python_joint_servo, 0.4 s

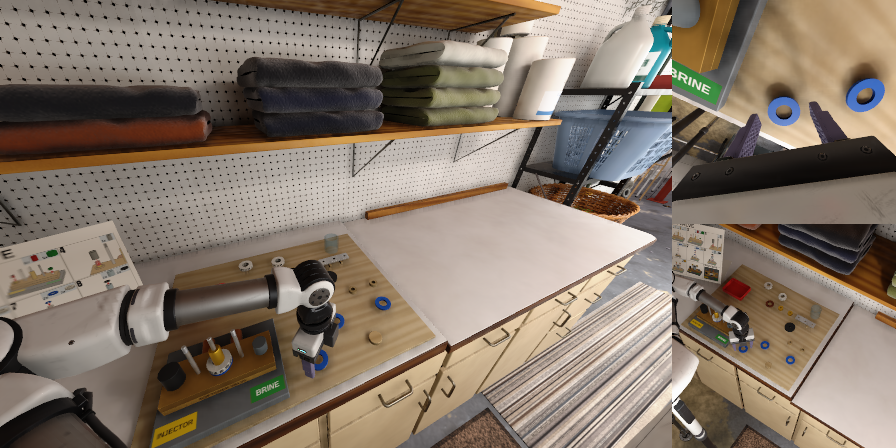R joints -51 106 88 139 77 79 47, 534 -109 40, 0 0 -100, 71 -70 0, 68. Torso joints 674. Base. Camera 253 -35 556, 79 -33 -51, -39 -92 0
arm.servo_j([-0.886, 1.857, 1.531, 2.431, 1.347, 1.380, 0.818])
arm.gripper.move(0.068)
torso.move(0.674)
base.move(0.000, 0.000, 0.000)

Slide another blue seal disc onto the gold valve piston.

arm.servo_j([-0.880, 1.848, 1.559, 2.434, 1.375, 1.368, 0.810])
arm.gripper.move(0.030)
